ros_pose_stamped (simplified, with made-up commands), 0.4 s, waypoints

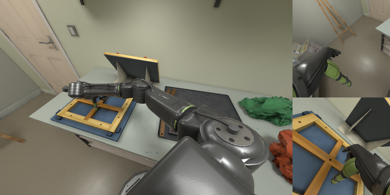R 613 -87 64, 0 0 -100, 61 -79 0, 72, tips 15 -12 123, 16 105 124, 7 43 74, -10 40 66, -22 39 60. L 299 450 421, 0 0 -100, -82 -57 0, 96, tips 15 12 123, 21 -106 124, 4 -106 125, -13 -107 122, -28 -104 102. Base. Head -38 45. Camera 85 -48 549, 55 -44 -71, -62 -78 0
right_pose: {position: {x: 0.6133, y: -0.0870, z: 0.0642}, orientation: {x: 0.946, y: 0.324, z: -0.002, w: 0.001}}
right_gripper: {position: 0.0717}
right_thumb: {thumb_x: 0.0147, thumb_y: -0.0124, thumb_z: 0.1229}
right_index: {index_x: 0.0156, index_y: 0.1050, index_z: 0.1239}
right_middle: {middle_x: 0.0066, middle_y: 0.0435, middle_z: 0.0743}
right_ring: {ring_x: -0.0098, ring_y: 0.0401, ring_z: 0.0659}
right_little: {little_x: -0.0218, little_y: 0.0395, little_z: 0.0598}
left_pose: {position: {x: 0.2987, y: 0.4498, z: 0.4207}, orientation: {x: 0.887, y: -0.461, z: 0.002, w: 0.002}}
left_gripper: {position: 0.0960}
left_thumb: {thumb_x: 0.0150, thumb_y: 0.0120, thumb_z: 0.1231}
left_index: {index_x: 0.0211, index_y: -0.1057, index_z: 0.1242}
left_middle: {middle_x: 0.0040, middle_y: -0.1062, middle_z: 0.1253}
left_ring: {ring_x: -0.0125, ring_y: -0.1069, ring_z: 0.1215}
left_little: {little_x: -0.0281, little_y: -0.1044, little_z: 0.1022}
base: {forward: 0.0000, left: 0.0000, turn_left: 0.000}
head: {pan: -0.670, tilt: 0.786}

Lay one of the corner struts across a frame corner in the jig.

right_pose: {position: {x: 0.5988, y: -0.1172, z: 0.0712}, orientation: {x: 0.932, y: 0.362, z: 0.001, w: 0.000}}
right_gripper: {position: 0.0462}
right_thumb: {thumb_x: 0.0149, thumb_y: 0.0053, thumb_z: 0.1212}
right_index: {index_x: 0.0153, index_y: 0.0873, index_z: 0.1207}
right_middle: {middle_x: 0.0066, middle_y: 0.0435, middle_z: 0.0741}
right_ring: {ring_x: -0.0099, ring_y: 0.0398, ring_z: 0.0659}
right_little: {little_x: -0.0216, little_y: 0.0395, little_z: 0.0597}
left_pose: {position: {x: 0.2988, y: 0.4498, z: 0.4206}, orientation: {x: 0.887, y: -0.461, z: 0.002, w: 0.002}}
